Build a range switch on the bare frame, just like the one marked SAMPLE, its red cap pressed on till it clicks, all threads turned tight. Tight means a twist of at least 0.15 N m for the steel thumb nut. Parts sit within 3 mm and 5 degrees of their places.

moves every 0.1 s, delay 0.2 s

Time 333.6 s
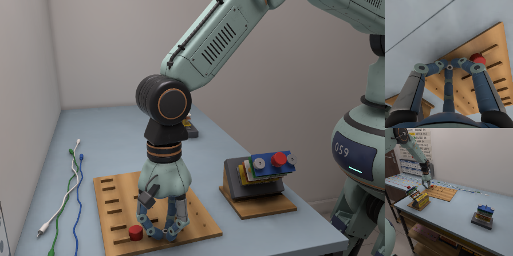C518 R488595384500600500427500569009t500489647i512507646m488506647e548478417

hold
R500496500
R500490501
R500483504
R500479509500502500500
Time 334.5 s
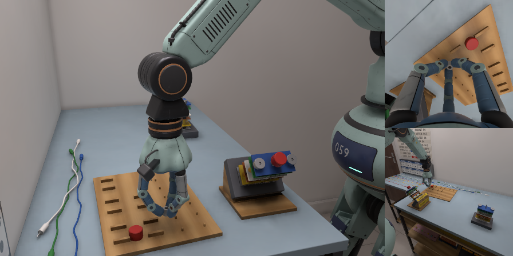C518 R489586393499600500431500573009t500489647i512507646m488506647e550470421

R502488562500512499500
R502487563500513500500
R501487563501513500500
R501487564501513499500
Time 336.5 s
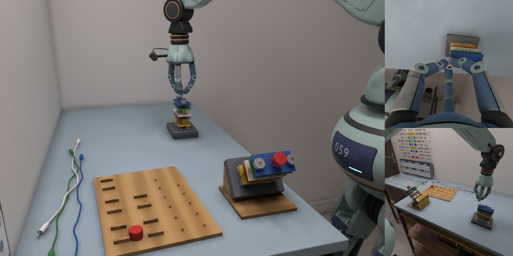C518 R491558530503600499519501598009t500489647i512507646m488506647e557457491

R500503511
R500501503
hold
hold
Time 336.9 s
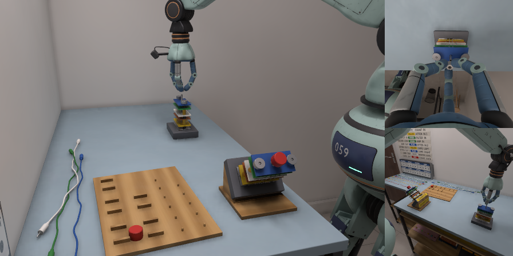C518 R491559539502600498525501597009t500489647i512507646m488506647e557461497

R499504500501500500500i496497498m507498497
R498508501502500500500
R499509500
R500508500
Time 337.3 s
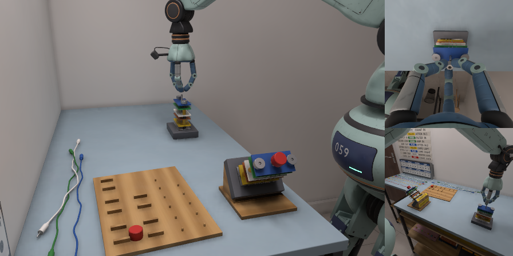C518 R491560539502600500525500597009t500489647i512507646m489506647e557461497

R500510500
R500512500
R500513500i494498497m506496496
R500512500
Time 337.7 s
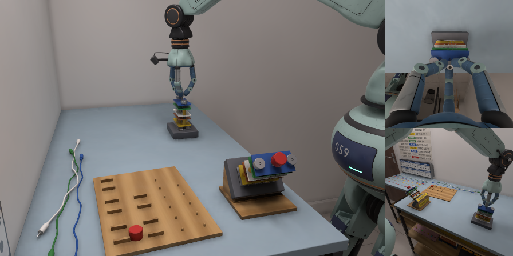C518 R491564539502600501525499597009t500489647i513506646m489507647e555463497

R500507500
R500502500
hold
hold
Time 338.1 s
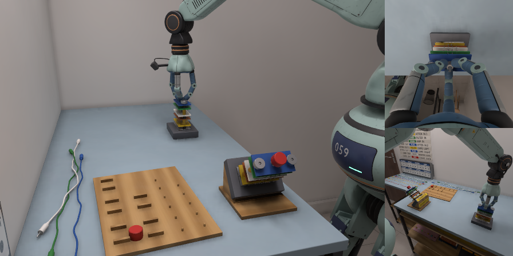C518 R491568539502600501525499597009t500489647i512507646m489506646e554465498

hold
R500500500500500499500t500503499i497499499m504498499
Rt500501500i499500500m501500500
Rt500498500i501501500m499501500
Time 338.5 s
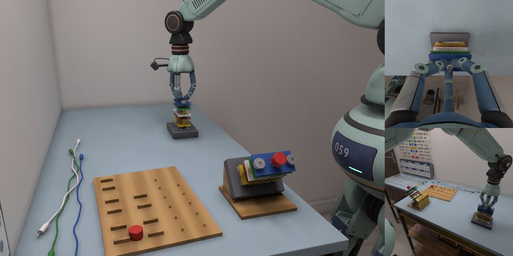C518 R491568539502600501525499597009t500489647i512507646m489506646e554465498

Rt500496500i503502500m497502500
Rt500492500i505503500m496502500
Ri505503500m496503500
Rt500496500i502501500m498501500
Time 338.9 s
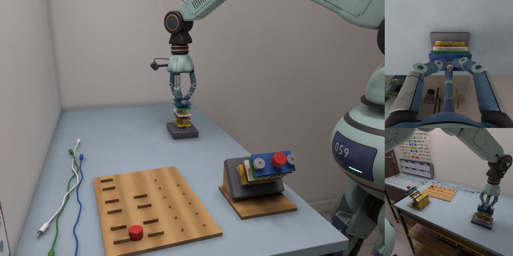C518 R491568539503600501525499597014t500487647i514508646m486508647e554466498

hold
Ri499499500
hold
hold
R500489499t500495500i504502500m495503500
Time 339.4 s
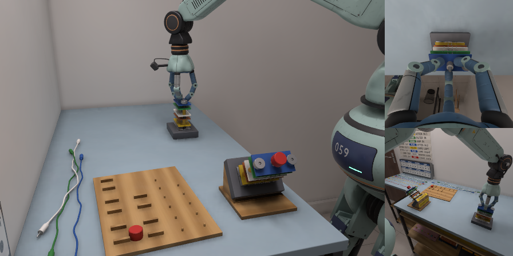C518 R491568539503600501525499597022t500481647i517510646m484509647e554466498

R500479496500499500500
R498480480500498500500
R496488463500496500500t500498500
R494498450500495500500
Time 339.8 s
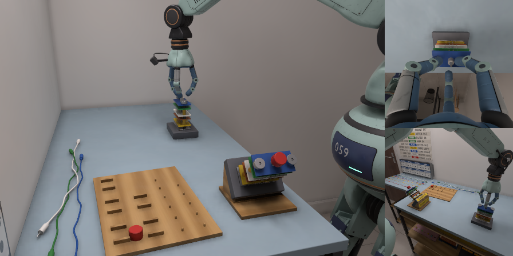C518 R490561535503600501523499597030t500477647i520511646m480512647e556461495

R493506442500495500500
R494509440499495500500
R494509440499494500500
R494509440499494500500
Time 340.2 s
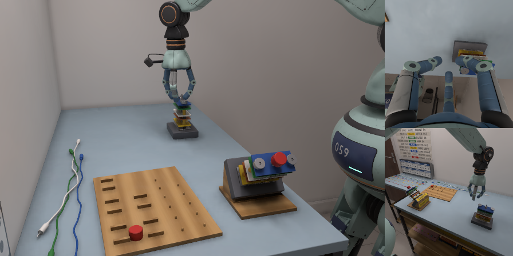C518 R488562515503600501516498599032t500476647i520512646m479512647e555456486

R493510439499494501500
R493510440499494501500
R493509440499494500500
R493509440500494500500
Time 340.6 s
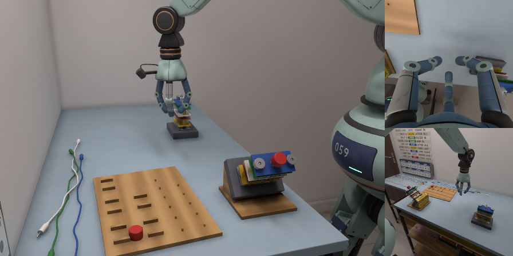C518 R485567488502600501507499600032t500476647i520512646m479512647e553453473

R494510440500494500500
R494510440499494501500
R493509441499494501500
R493509440499494500500
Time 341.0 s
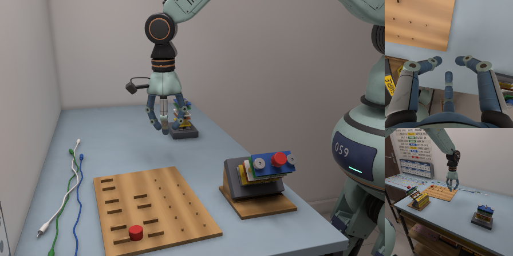C518 R482571461502600501498499600032t500476647i520512646m479512647e551455460

R494510441499495500500
R493510440499495501500
R493510441499494501500
R494509441499494501500
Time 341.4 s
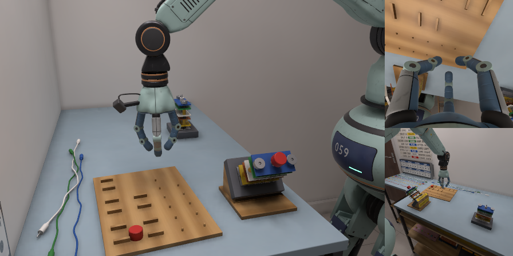C518 R479575435501600501490499599032t500476647i520512646m479512647e548460446

R494510440499494500500
R493510439500494500500
R493510441500494501500
R494511447499495501500
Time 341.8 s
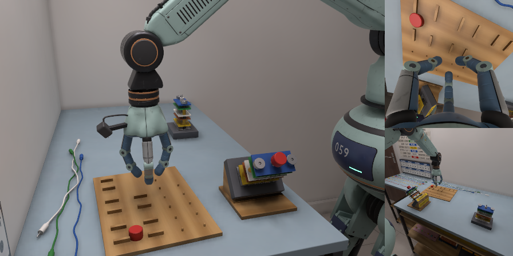C518 R476580405501600501479499598032t500476647i520512646m479512647e546472429

R495512457499496501500
R497516472499497501500
R498518487
R499512496
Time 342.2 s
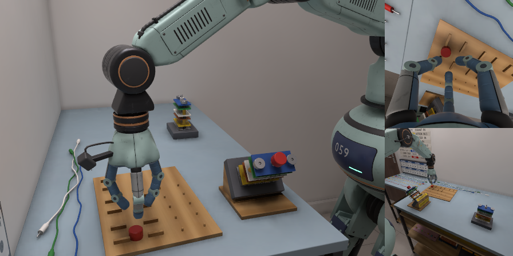C518 R474584387500600501473499596032t500476647i520512646m479512647e545482421

hold
hold
hold
hold
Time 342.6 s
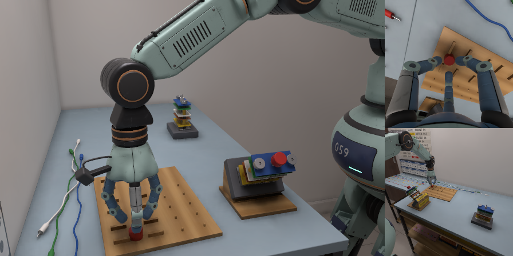C518 R474588385500600500473500596032t500476647i520512646m479512647e544487419

R500506500
R500512500
R500514501
R500513501
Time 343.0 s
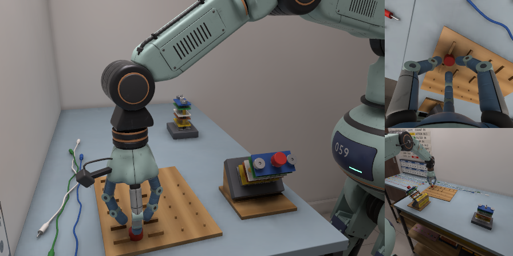C518 R474591385500600500473500596032t500476647i520512646m479512647e544489419

R500508500
R500502500
hold
hold
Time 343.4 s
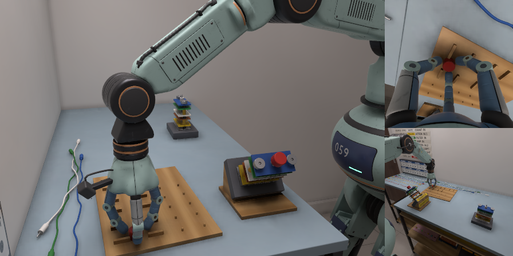C518 R474595385500600500473500596032t500476647i520512646m479512647e544491418

Rt500506500i496498500m505497500
hold
Rt500506500i496498500m505497500
Rt500506500i496498500m505497500
Rt500503499i498498499m503498499
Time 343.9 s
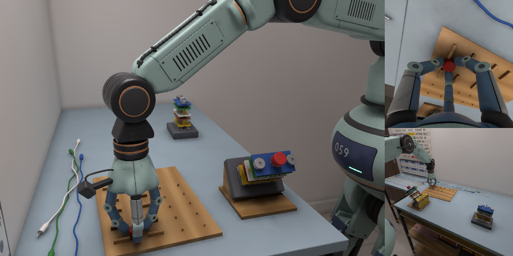C518 R474595385499600500473500596024t500481647i518510647m482510647e544491418

Rt500506497i493496496m508496496
Rt500509495i488493494m512493493
Rt500510495i487493494m513493493
Ri488493494
hold
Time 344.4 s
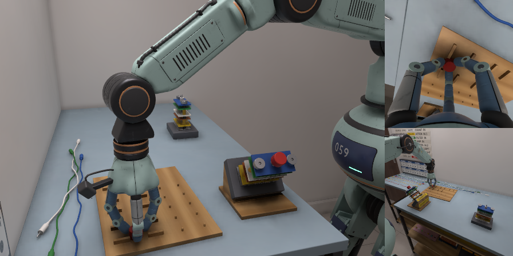C518 R474595385499600500473500596021t500482647i517510646m484509647e544491418

hold
R500495500
R500490500
R501483503
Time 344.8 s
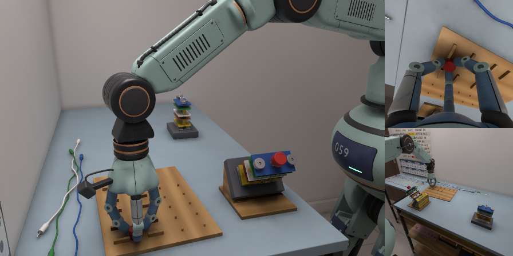C518 R474594385500600500473500596020t500483646i517510646m484509647e544491418

R502479510
R503480528500501500500
R505486546500502499500
R506487558500503499500
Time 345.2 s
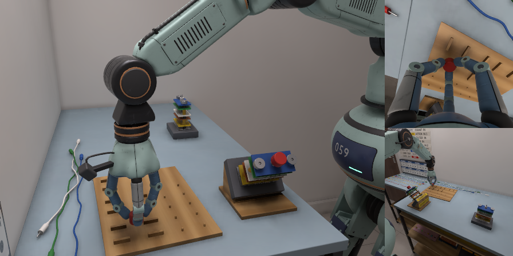C518 R475587388499600500473500596020t500483646i517510646m484509647e545485420

R507487562500504500500
R507487562501503500500
R507487564501503500500
R507488562501503500500
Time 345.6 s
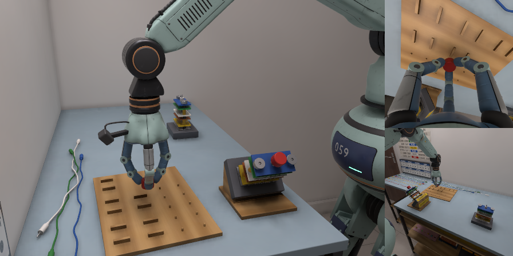C518 R477581414499600499478500598020t500483646i517510646m484509647e546470432

R507487563501503500500
R507487564501503500500
R508487564500504499500
R507488562500504499500
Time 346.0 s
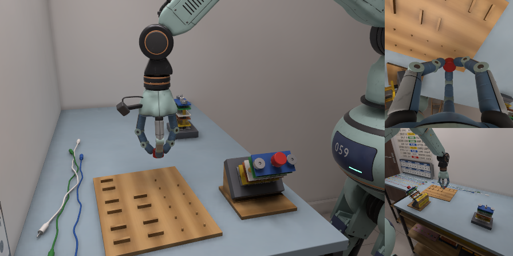C518 R480575442499600500482500598020t500483646i517510646m484509647e548459447

R507487563501503500500
R507487561501503500500
R507488562501503500500
R507488563501503500500
